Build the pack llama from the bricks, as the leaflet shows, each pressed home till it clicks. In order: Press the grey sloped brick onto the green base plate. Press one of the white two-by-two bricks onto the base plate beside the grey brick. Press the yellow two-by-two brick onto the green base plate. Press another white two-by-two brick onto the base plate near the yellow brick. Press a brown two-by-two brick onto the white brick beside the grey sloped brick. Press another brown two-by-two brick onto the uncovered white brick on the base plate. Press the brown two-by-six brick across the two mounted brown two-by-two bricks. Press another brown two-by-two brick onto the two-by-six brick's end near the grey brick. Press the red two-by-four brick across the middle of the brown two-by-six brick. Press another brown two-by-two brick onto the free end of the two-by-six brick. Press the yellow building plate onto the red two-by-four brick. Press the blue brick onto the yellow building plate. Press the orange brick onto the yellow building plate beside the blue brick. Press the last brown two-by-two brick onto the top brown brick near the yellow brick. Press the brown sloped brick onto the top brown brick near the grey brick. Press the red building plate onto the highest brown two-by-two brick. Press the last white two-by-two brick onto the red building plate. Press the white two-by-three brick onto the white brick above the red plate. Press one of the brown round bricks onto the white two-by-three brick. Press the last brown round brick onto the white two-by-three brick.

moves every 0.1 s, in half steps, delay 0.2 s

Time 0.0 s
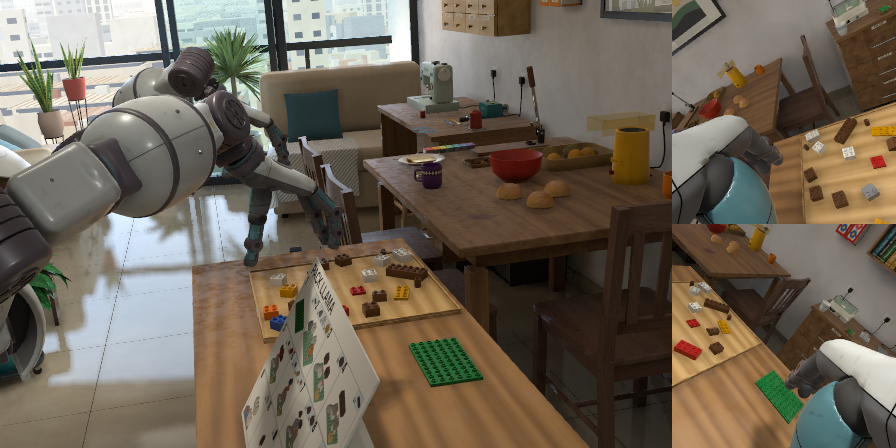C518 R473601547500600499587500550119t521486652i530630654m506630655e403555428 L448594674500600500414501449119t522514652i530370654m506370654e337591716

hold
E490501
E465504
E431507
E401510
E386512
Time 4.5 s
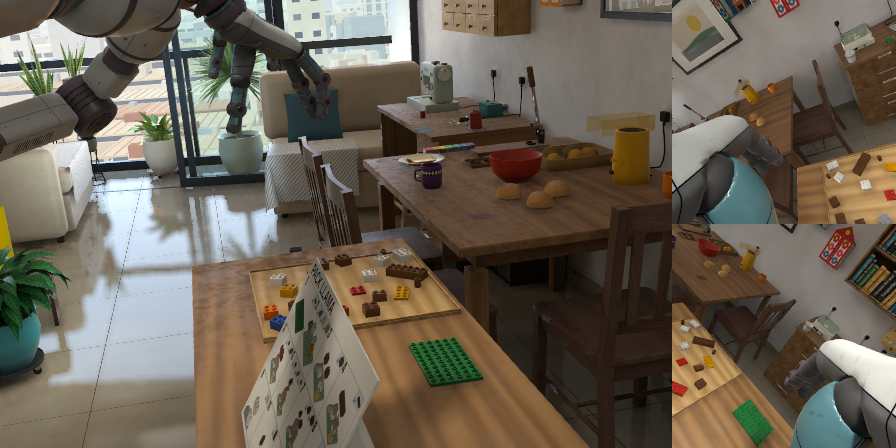C518 R473546547501600500587499550119t521486652i530630654m506630655e398497429 L447538674501600501414501449119t522514652i530370654m506370654e348557705

R503500501499500503500e503488503 L503502503498500501500e508510493
R503504501 L503508501e507512497
Le504500499
hold
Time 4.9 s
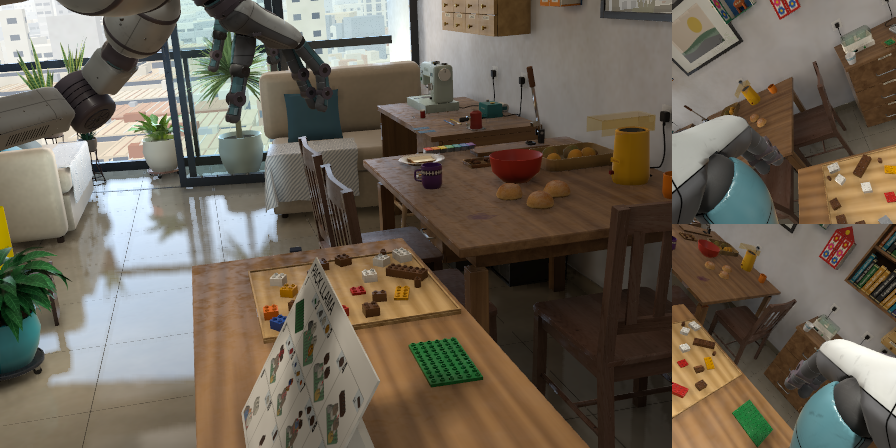C518 R473543547500600499587500550119t521486652i530630654m506630655e398490430 L448536674501600500414501450119t522514652i530370654m506370654e348556702

hold
hold
B502497497
B505492492
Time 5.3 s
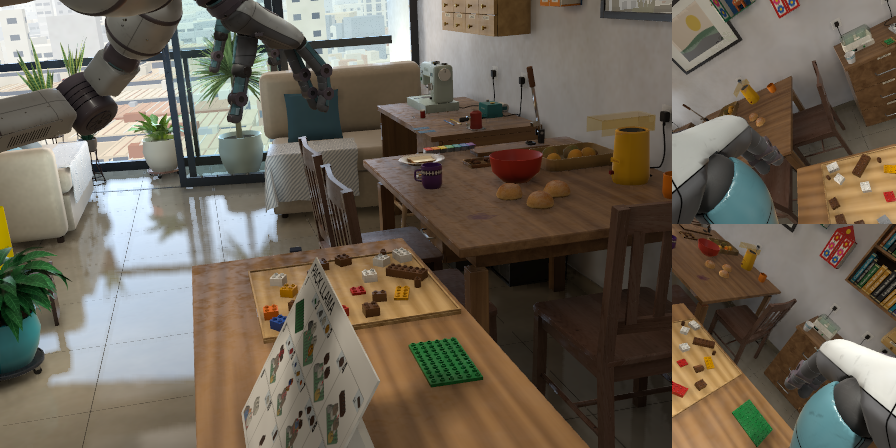C518 R473543547500600499587500550119t521486652i530630654m506630655e398490430 L448536674500600500414500449119t522514652i530370654m506370654e349556702

B509485485
B513479479
B516474474
B518470470
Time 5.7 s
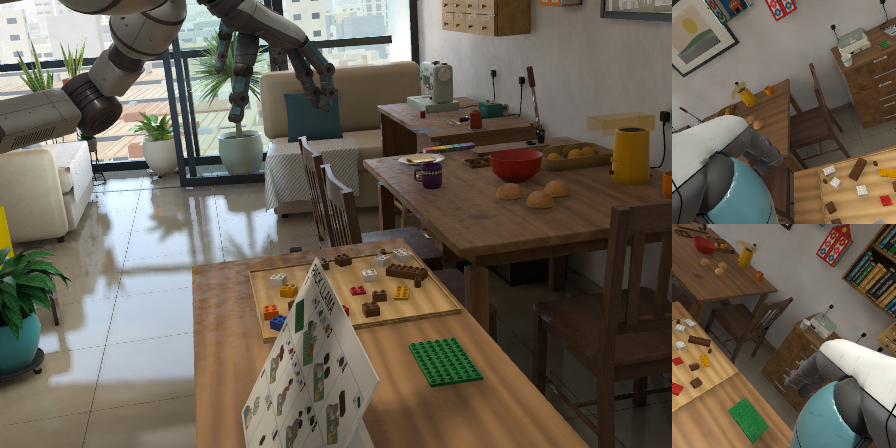C518 R474542544501600499587500549119t521486652i530630654m506630655e399490426 L451536672501600500413501451119t522514652i530370654m506370654e355556700

B520467466
L500498500 B522464464
B523462462
B523462462
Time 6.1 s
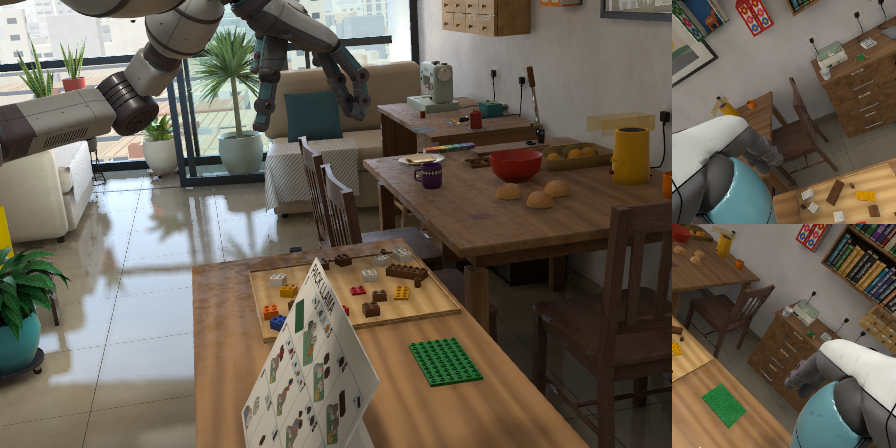C518 R487543520500600499591500541119t521486652i530630654m506630655e400490411 L476536649501600500409500459119t522514652i530370654m506370654e380556687

B522463462
B521464464
B520467467
B518471471
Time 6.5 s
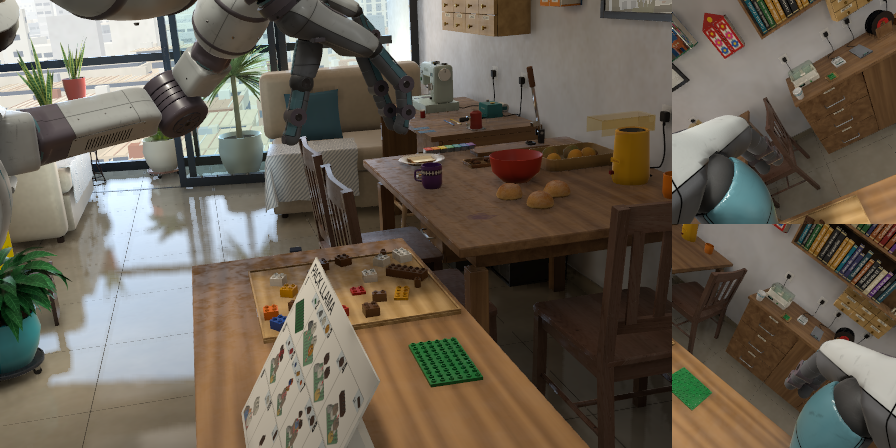C518 R499543490500600499595500530119t521486652i530630654m506630655e401491392 L503536619500600500405500469119t522514652i530370654m506370654e411556668

B515475475
B512480480
B509486486
B505492492
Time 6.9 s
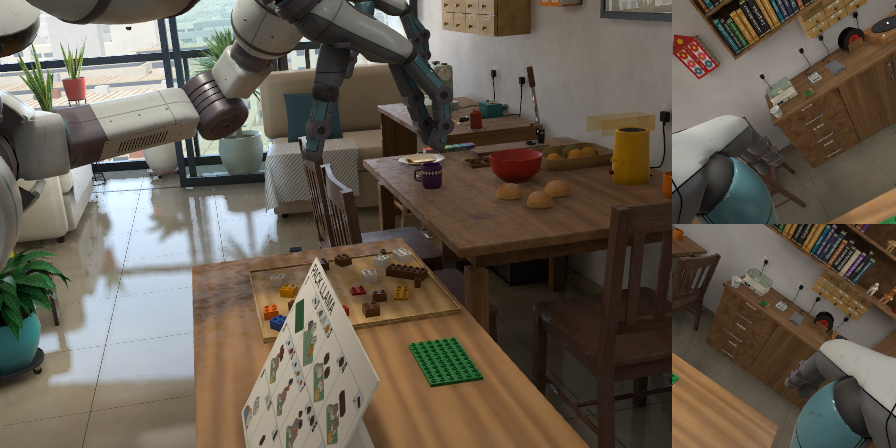C518 R506543465500600499598500522119t521486652i530630654m506630655e399491376 L521536594500600500403500478119t522514652i530370654m506370654e434556650

hold
hold
hold
hold
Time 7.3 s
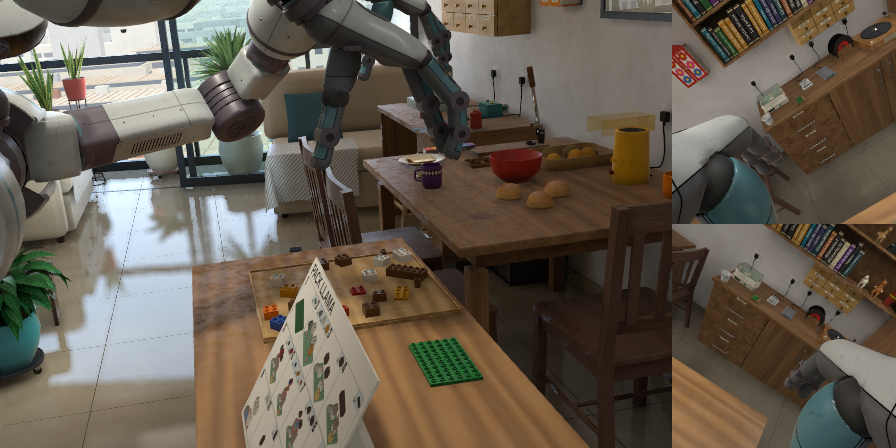C518 R508543456500600499598500519119t521486652i530630654m506630655e399491371 L526536585500600500402500480119t522514652i530370654m506370654e441556644

hold
hold
hold
hold
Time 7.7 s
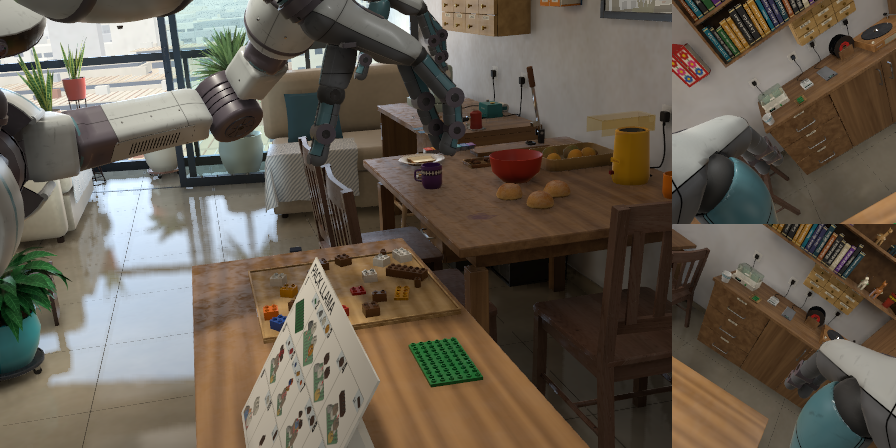C518 R507543457500600499598500519119t521486652i530630654m506630655e398490371 L525536586501600500402501480119t522514652i530370654m506370654e440556645

hold
hold
hold
E513501
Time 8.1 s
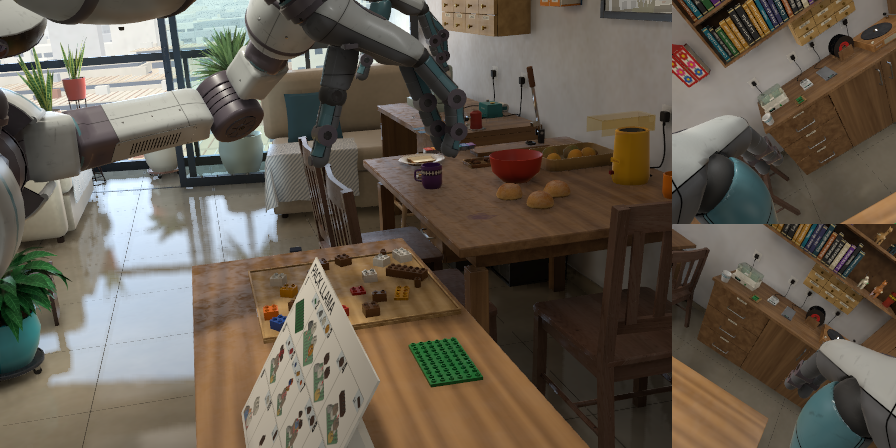C518 R508543457500600499598500519119t521486652i530630654m506630655e399490371 L526536586501600500402501480119t522514652i530370654m506370654e441556644

E539502
E573503
E606504
E631506
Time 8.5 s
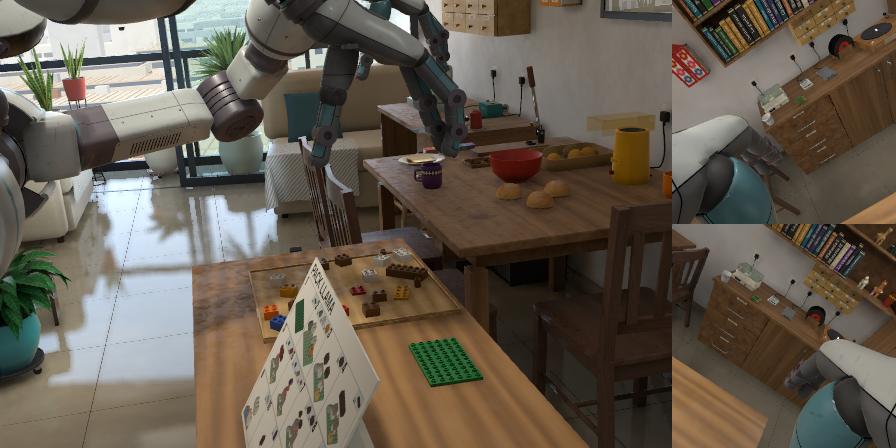C518 R508543457500600499598500519119t521486652i530630654m506630655e399490371 L526536586501600500402500480119t522514652i530370654m506370654e441556644

E646507
E649507
E640506
E618505
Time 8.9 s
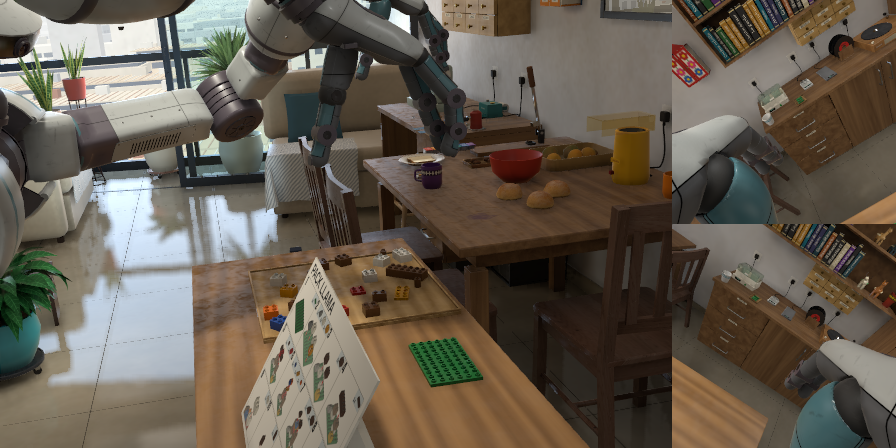C518 R508543457500600499598500519119t521486652i530630654m506630655e399490371 L526536586501600500402501480119t522514652i530370654m506370654e441556644

E586504
hold
hold
hold
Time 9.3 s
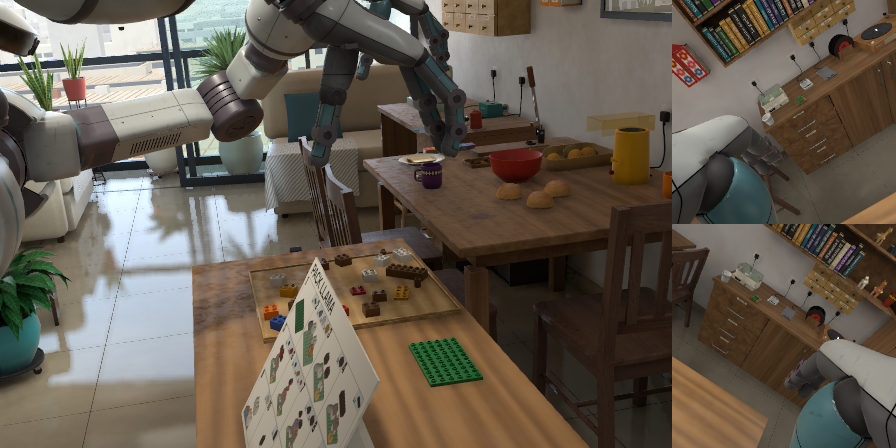C518 R508543457500600499598500519119t521486652i530630654m506630655e399490371 L526536586501600500402501480119t522514652i530370654m506370654e441556644

hold
hold
hold
hold
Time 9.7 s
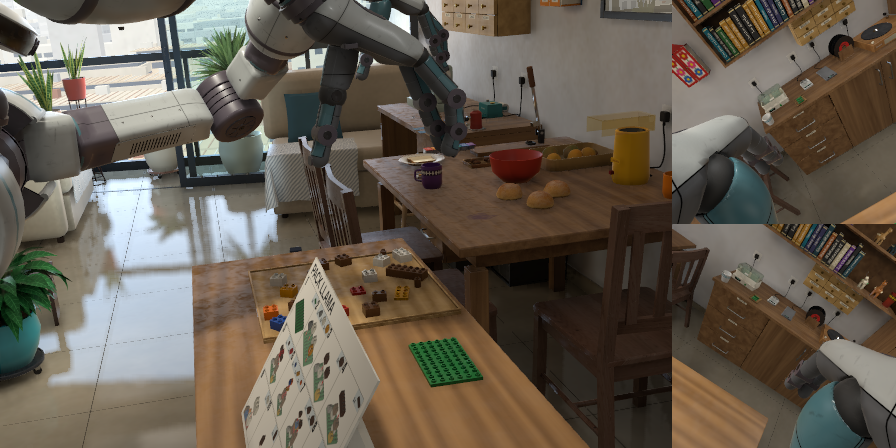C518 R508543457500600499598500519119t521486652i530630654m506630655e398490371 L526536586501600500402501480119t522514652i530370654m506370654e441556644

hold
Li498500500m500512500
Li495500500m500542491
Li493500499m501567464
Li494500499m502558446
Lm501530456
Lm501508479
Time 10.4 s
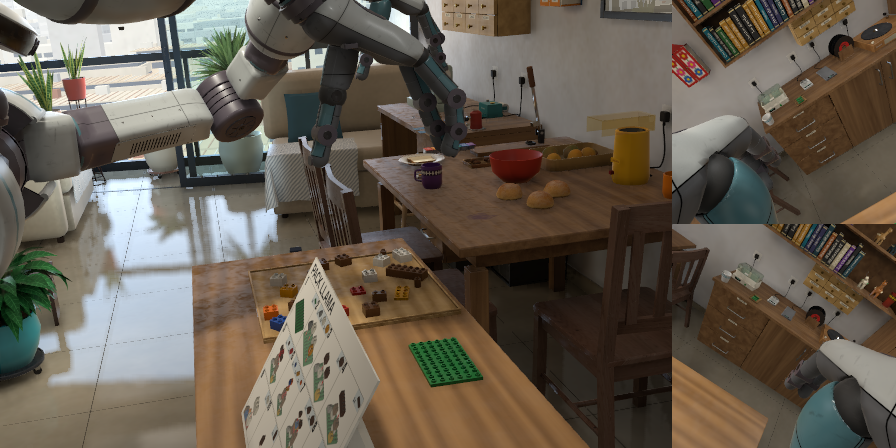C518 R508543457500600499598500519119t521486652i530630654m506630655e399490371 L526536586501600500402501480100t522514652i525371653m507416642e441556644

Lm501503491
Lm501500493
hold
L499500502t500498501i500509502m500499498
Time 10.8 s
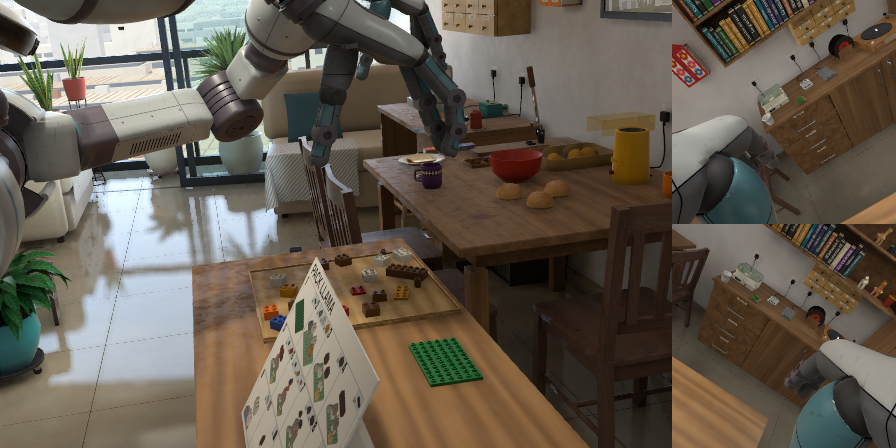C518 R508543457500600499598500519119t521486652i530630654m506630655e398490371 L526536586501600500402501480085t522514652i522371653m508446598e441556644

L496500509500502500500t500495501i500513502e490494513
L489504519500506500500t500492501i500514501e476490528
L478526538500512500500t500489501i500511500e442488564
L469552554500518500500t500488501i500510500e424506579
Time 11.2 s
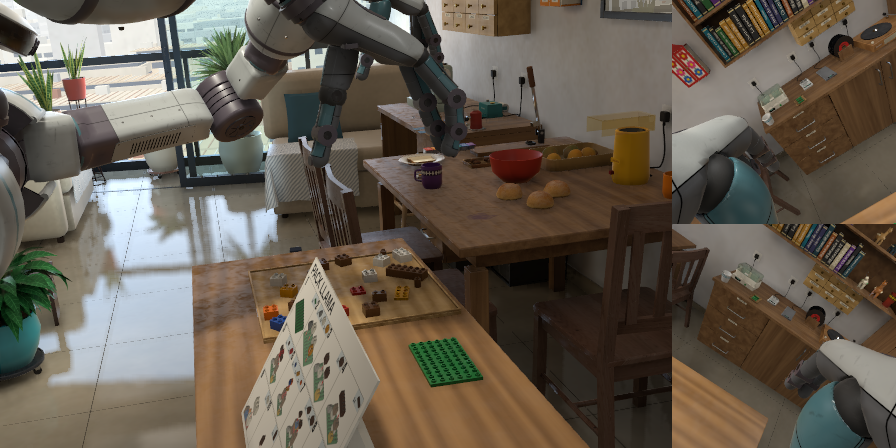C518 R508543457500600499598500519119t521486652i530630654m506630655e398490371 L525536586501600500402500481080t522512652i522379654m509445593e440556645

L462572568498522499500i500510500e417538580
L461582570497526501500t500495498i500511500e416560571
L463586566497528501500t500494499i500511500
L465586561497528501500t500492499i500511500e421568552
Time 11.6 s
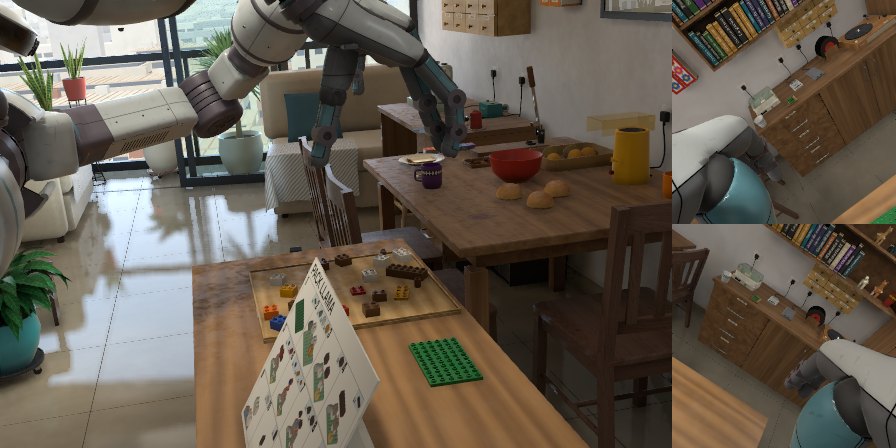C518 R507543457500600499598500519119t521486652i530630654m506630655e399491371 L520545596501600501400501493059t522498654i522394654m508445593e426558659

L465590561499530502500t500490500i500505500e419568546
L463588565500532500500t500489500i500504500
L464588565500532500500t500489500i500503500
L464592565499532502500t500489500
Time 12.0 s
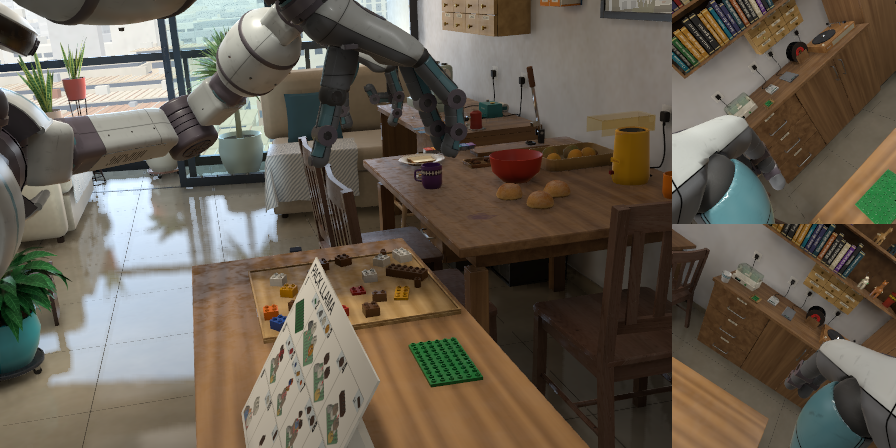C518 R508543457500600499598500519119t521486652i530630654m506630655e399491371 L513561608501600500401501510045t522491653i522406654m508445593e409571671

L464592563499532502500t500495500i501506499m500500499
L465590561500534500500t500502500i500501500m500501500
L466592559500534500500t499500500m500500501
L465592561499532502500t500498500i499500500m500500501
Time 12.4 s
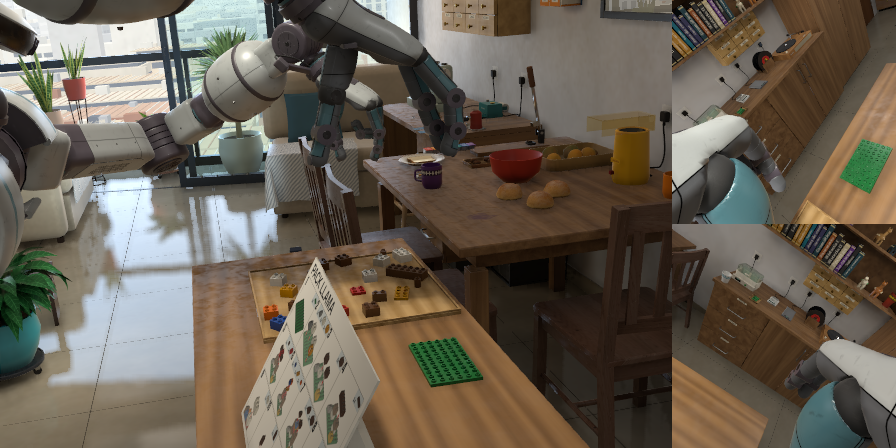C518 R507543457500600499598500519119t521486652i530630654m506630655e398491371 L505580621500600500406500534031t522478653i522409654m508445593e391580679

L465592561499532502500t501488499i501510499m500500497
L466592559499532502500t500499500i500499500m500499500e443508513
L468594560500532500500t499500500m500500501
L468594560500532500500t499503501
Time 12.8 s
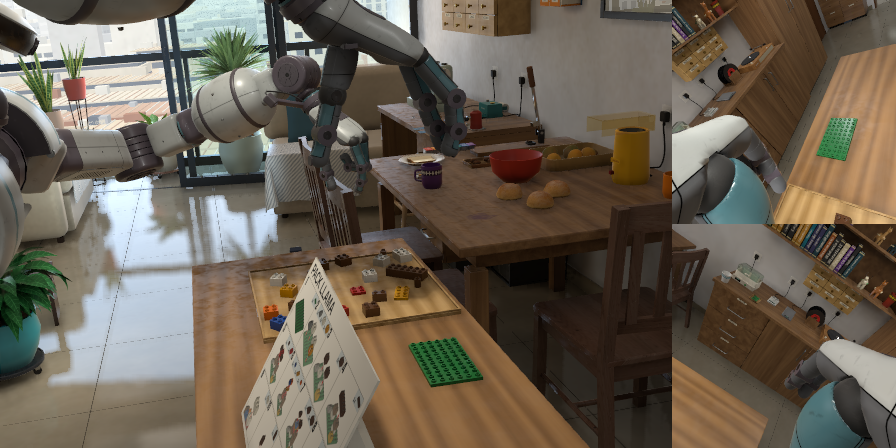C518 R508543457500600499598500519119t521486652i530630654m506630655e398491371 L498599634500600500417500555029t522477653i522410654m508446593e376584683

L467594557500530500500
L467596557499528502500
L470596556499528502500
L471592553500526500500
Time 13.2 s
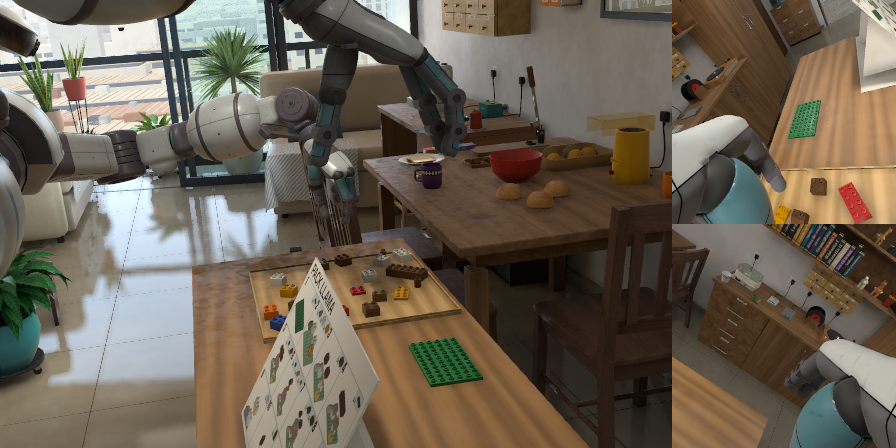C518 R508543457500600499598500519119t521486652i530630654m506630655e398491371 L490621648501600500434501575027t521475653i522409654m509446593e366586684

L475582546502520501500e488512497
L480568535502514501500e492508498
L488548521
L493534510
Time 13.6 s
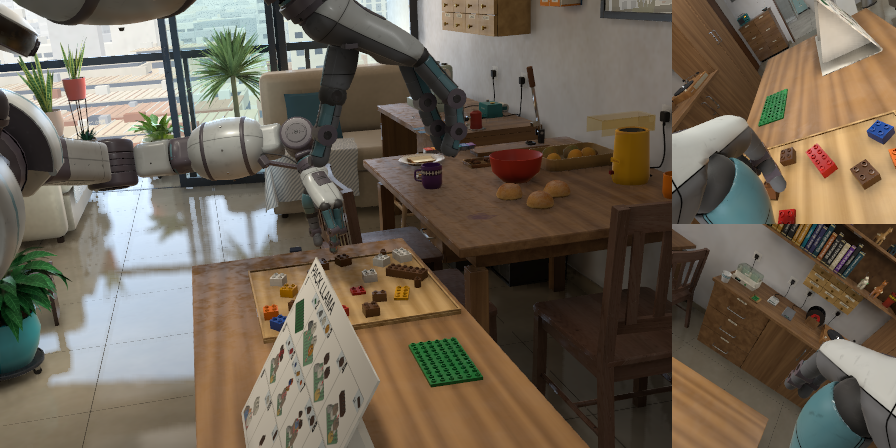C518 R508543457500600499598500519119t521486652i530630654m506630655e399491371 L485638658500600499447501585027t521475654i522409654m509446593e363590684

hold
L499504502
hold
hold
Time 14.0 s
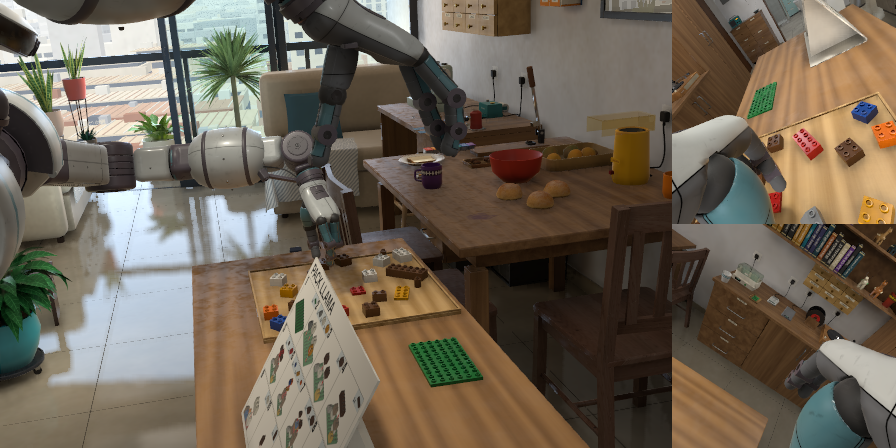C518 R508543457500600499598500519119t521486652i530630654m506630655e398491371 L482647662500600499451500587027t521475654i522409654m509446593e362592683

L498508499
L498520499
L496536498500498500500
L497546497500496500500
L497550497
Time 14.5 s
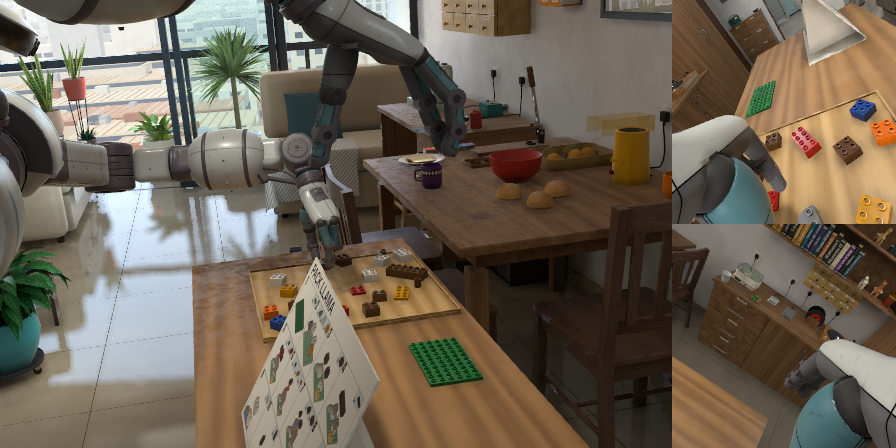C518 R508543457500600499598500519119t521486652i530630654m506630655e399491371 L482649662500600500451500587027t521475654i522409654m509446593e362592683

L498548499
L500536500
L500524500
L500512500
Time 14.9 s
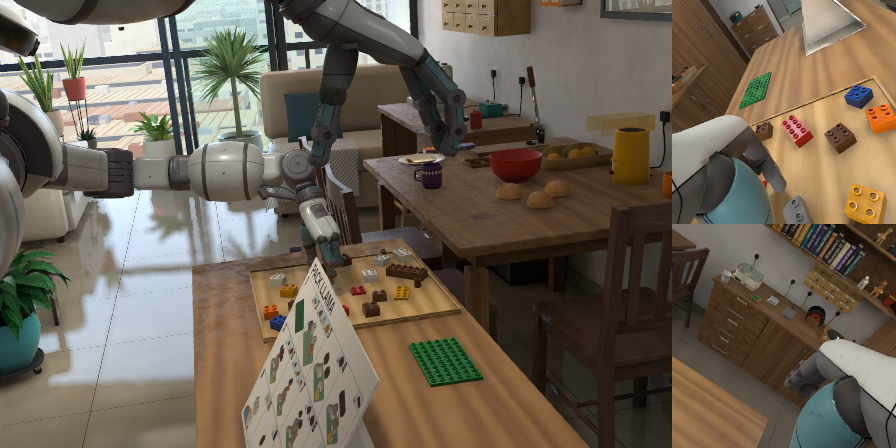C518 R508543457500600499598500519119t521486652i530630654m506630655e398491371 L481659661500600500449500586027t521475654i522409654m509446593e361595682

hold
hold
hold
L499498502t500494500i500502501
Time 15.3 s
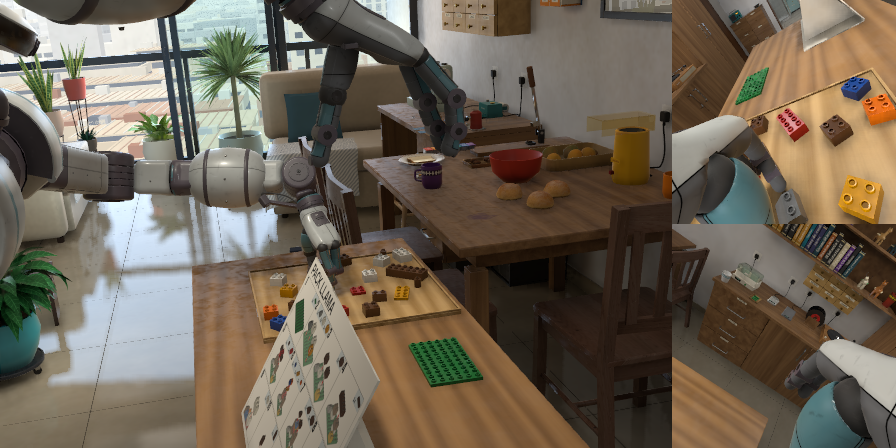C518 R508543457500600499598500519119t521486652i530630654m506630655e398491371 L481663661500600500449500586027t521475654i522409654m509446593e361597682

Lt500493500i500504501
Lt500493500i500505500
Lt500494500i501507500
Lt500495500i501507500
Lt500496500i501506500
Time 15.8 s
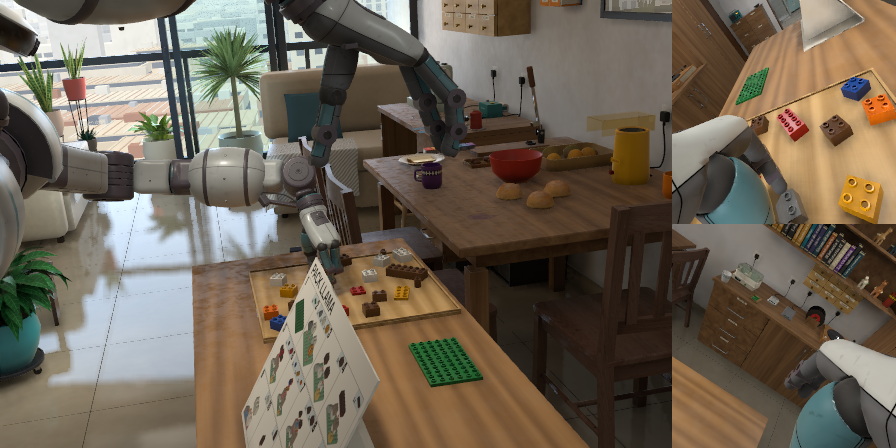C518 R508543457500600499598500519119t521486652i530630654m506630655e399491371 L481662662500600500449500586020t521469654i522412655m509446593e361597682

Lt500497499i500504499
L502500501t501490497i501511497m500500497
Lt501483495i502517495m500501496
Lt502481494i503519494m500501496
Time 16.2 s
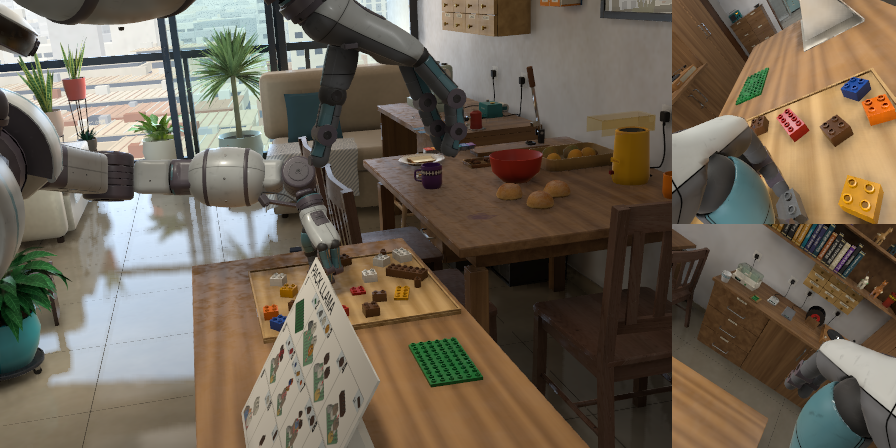C518 R508543457500600499598500519119t521486652i530630654m506630655e399491371 L481662662500600500449500586014t521466654i523417655m509446593e361597682

Lt502481495m500500496
Li503519495m500500496
L500498500m500500496
L500488500i503518495m500500496
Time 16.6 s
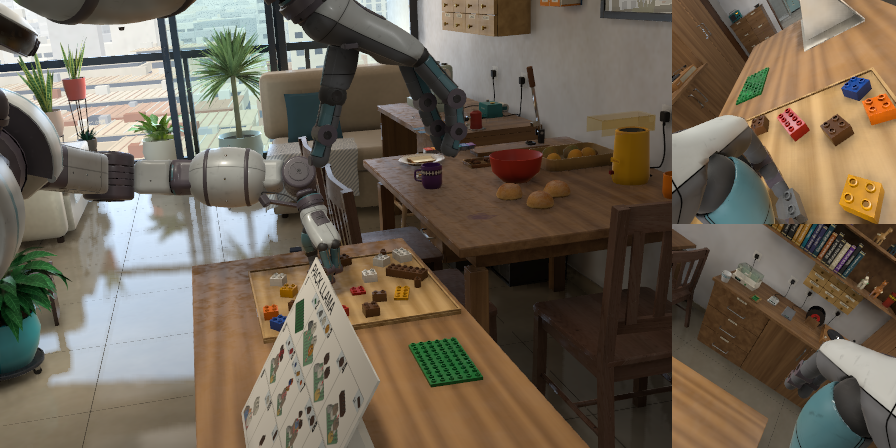C518 R508543457500600499598500519119t521486652i530630654m506630655e399491371 L481662662500600500449500586012t521464653i523419655m509446588e361597682

L503476495500498500500
L514466475500490500500m500500496
L524464454500480500500e503486503
L536468433500472500500
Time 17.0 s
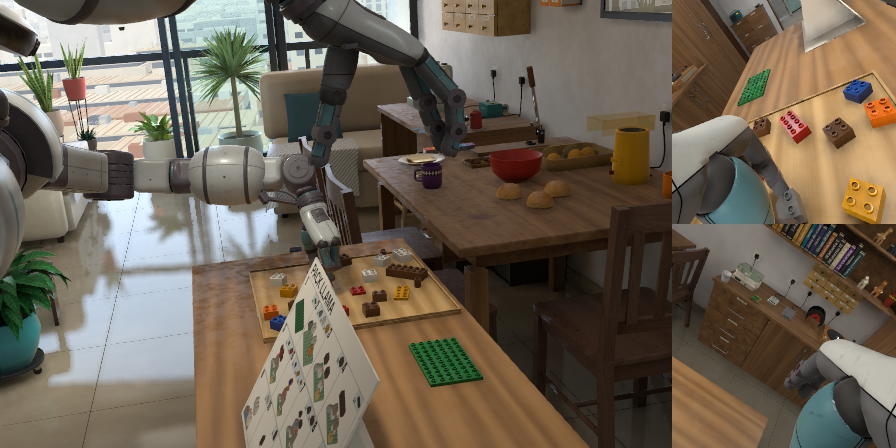C518 R508543457500600499598500519119t521486652i530630654m506630655e399491371 L482660661500600500449500586012t521464653i523418655m509446583e361596682

L544474419500468500500m500499498
L547484414500466500500
L548488416500464500500
L546490420500464500500
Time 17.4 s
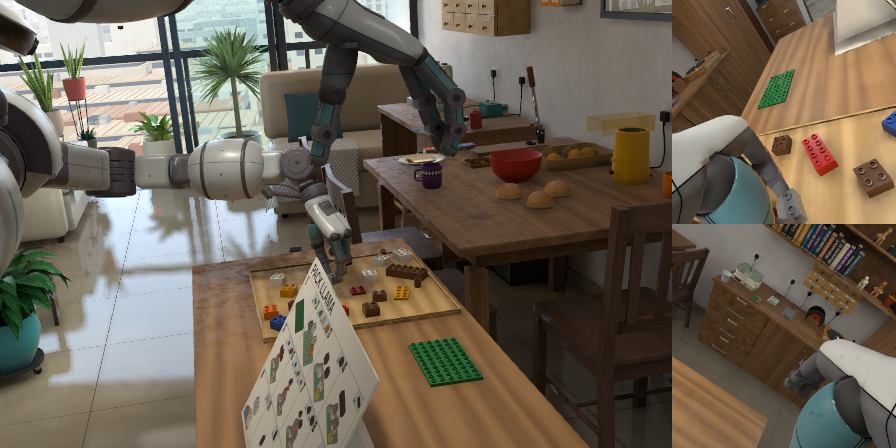C518 R507543457500600499598500519119t521486652i530630654m506630655e399490371 L488653649499600500434500575012t521464653i523418655m509446580e363595682

L542494423500464500500
L542496423499464497500
L542498423499464497500
L540500424500464500500e546528477
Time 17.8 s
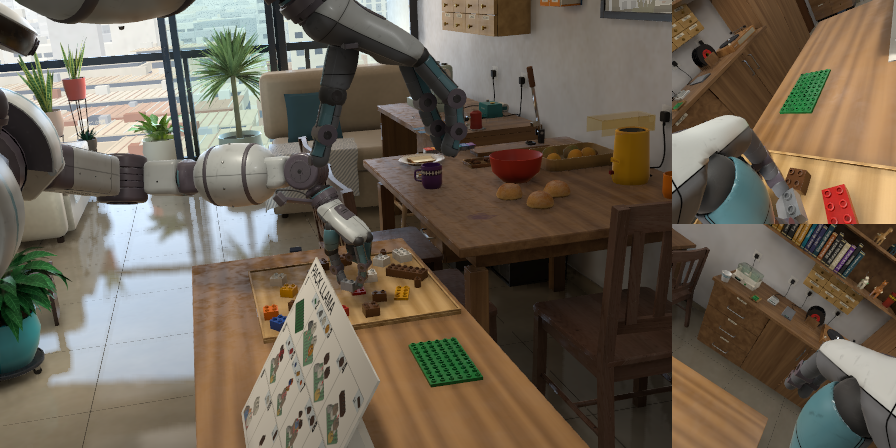C518 R508543457500600499598500519119t521486652i530630654m506630655e399490371 L498651632498600500417499556012t521464653i523418655m509445579e370599679

L542500424500464500500
L542500423501464498500
L542506423500464500500
L543506421500464500500
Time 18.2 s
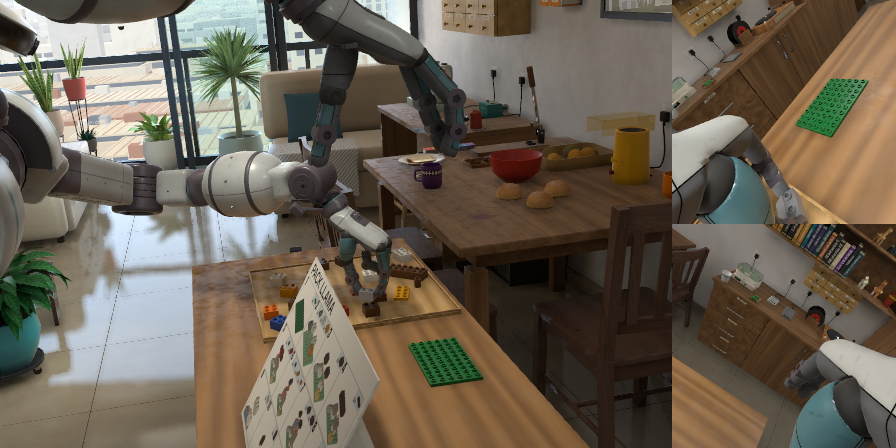C518 R508543457500600499598500519119t521486652i530630654m506630655e398490371 L507651616499600499405499532012t521464653i523418655m509445579e380605674

L545508417502464501500
L547512414503466499500
L547516414503466499500e577542430
L542520424500472500500
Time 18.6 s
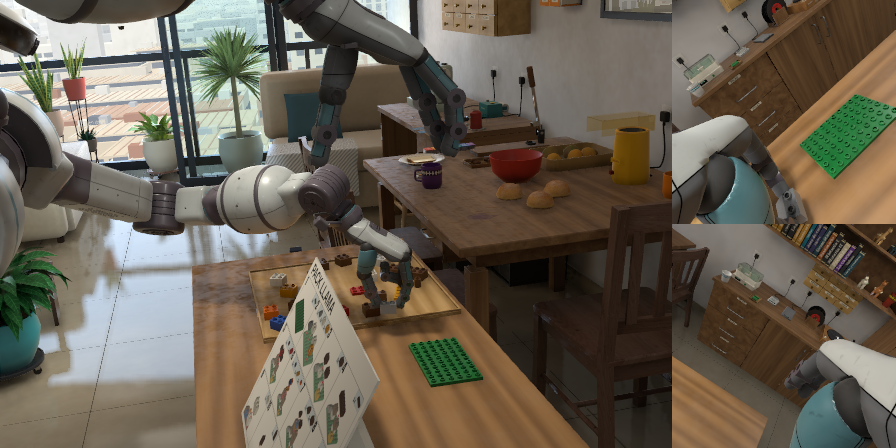C518 R508543457500600499598500519119t521486652i530630654m506630655e399490371 L516652600499600498400499507012t521464653i523418655m509445579e394615664

L533520438500480500500
L520522461502488501500
L509520480
L503512495
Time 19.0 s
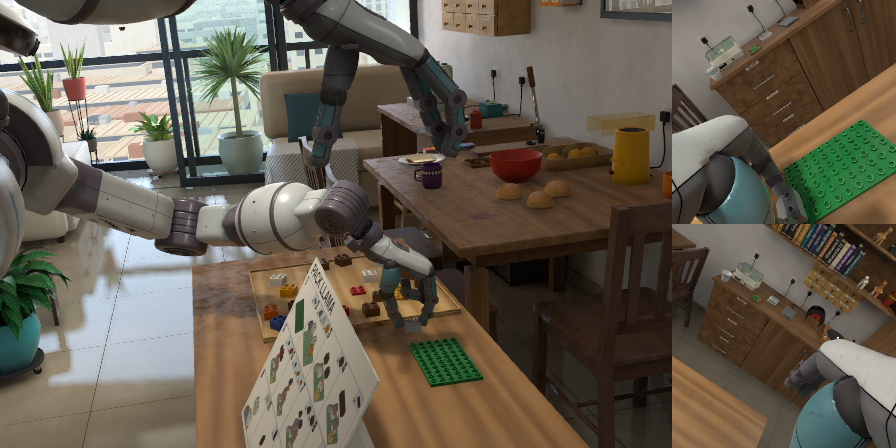C518 R508543457500600499598500519119t521486652i530630654m506630655e399490371 L525655584499600498401499487012t521464653i523418655m509445579e408623650

hold
hold
hold
hold
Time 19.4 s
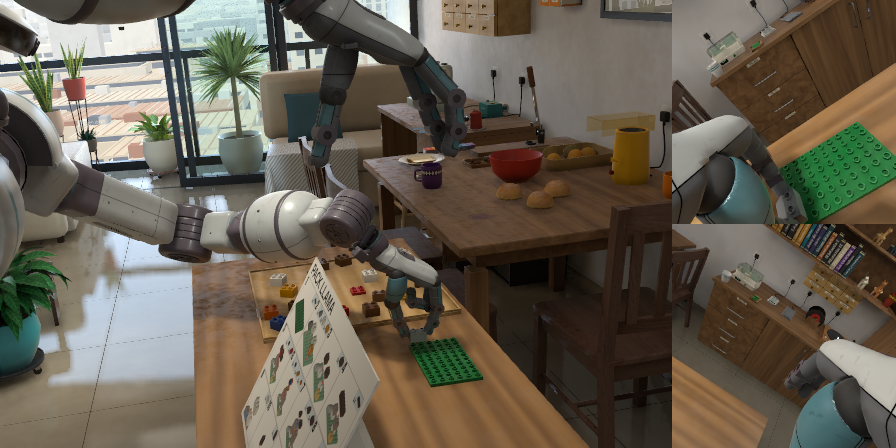C518 R508543457500600499598500519119t521486652i530630654m506630655e399490371 L526658581499600499401499484012t521464653i523418655m509445579e410624647

L500502500501498498500
L500506500503496499500
L500510500
L500510500
L499512502t503481495m500499499
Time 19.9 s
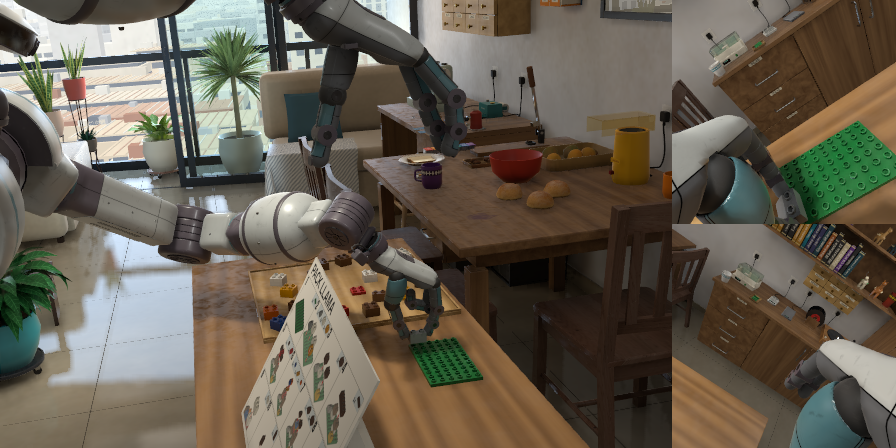C518 R508543457500600499598500519119t521486652i530630654m506630655e399491371 L526659581500600500401500483012t521464653i523418655m509445579e410625647

L501510503
L503510503
L504510502
L503510503
